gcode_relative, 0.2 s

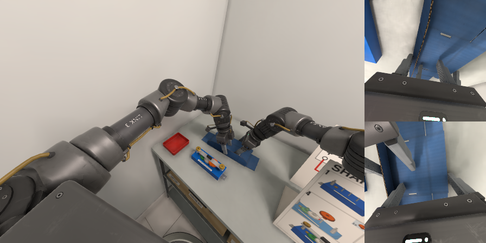R 660 -87 866, 6 37 -93, 98 -20 -2, 109. L 617 -29 877, -6 -37 -93, 98 -20 1, 60. Base. Camera 127 34 1437, 69 31 -65, 40 -91 0

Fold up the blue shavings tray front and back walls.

T1 G91 G1 X-2.0 Y0.2 Z7.5 A0.1 B2.1 C-0.2 S108.3
T2 G91 G1 X-0.8 Y0.4 Z-6.1 A0.0 B0.7 C-0.1 S59.9
